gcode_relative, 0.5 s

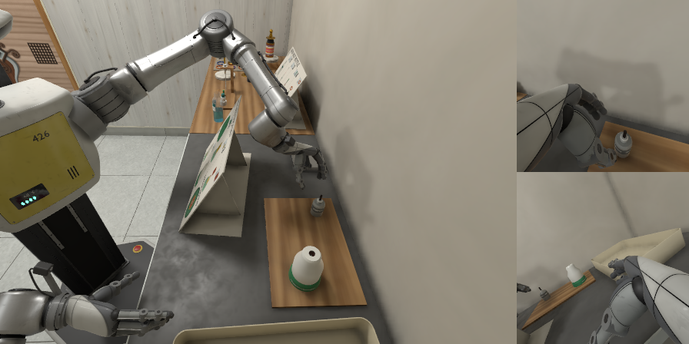R 485 -28 80, 21 89 -39, 97 -17 14, 104, tips 8 -14 132, 27 142 119, 7 130 132, -12 120 130. L 670 469 125, 49 -19 -85, -36 -93 0, 63, tips 12 -11 134, 26 -91 136, 6 -90 135, -11 -43 71. Camera 803 -126 668, -36 65 -67, 85 52 4

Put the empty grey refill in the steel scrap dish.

T1 G91 G1 X0.6 Y0.0 Z-0.3
T2 G91 G1 X33.1 Y-13.2 Z-58.7 A0.0 B0.0 C0.0 S53.9
T2 M100 (thumb) -0.1 -3.2 -0.1
T2 M100 (index) -0.6 2.8 -0.5
T2 M100 (middle) 0.0 2.9 -0.5
